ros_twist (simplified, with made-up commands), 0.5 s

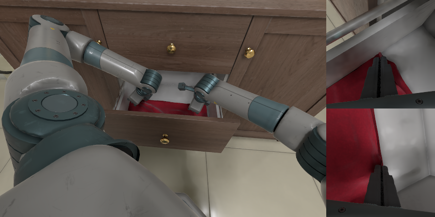R 561 350 371, 31 34 -89, 86 29 41, 2. L 363 572 373, -1 56 -83, 96 24 15, 2. Camera 104 60 990, 41 47 -78, 75 -66 0

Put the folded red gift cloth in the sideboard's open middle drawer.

right_twist: {linear: {x: 0.002, y: 0.003, z: -0.023}, angular: {x: 0.03, y: -0.03, z: 0.02}}
right_gripper: {position: 0.017}
left_twist: {linear: {x: 0.009, y: 0.009, z: -0.023}, angular: {x: 0.06, y: -0.11, z: 0.04}}
left_gripper: {position: 0.010}
